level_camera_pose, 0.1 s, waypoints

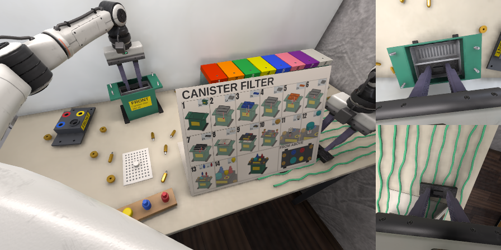R 473 462 331, 0 100 0, 38 0 -92, 46. L -225 400 568, 0 100 0, -91 0 -42, 40. Base. Head 23 49. Camera 511, 0 75 66, 100 0 0
R618616333500600500538500408046 L444600392500600500409500458040 B500500500 E500500

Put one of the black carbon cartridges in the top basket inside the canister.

R619619333501600500540500408046 L444600392500600500409500457043 E497500
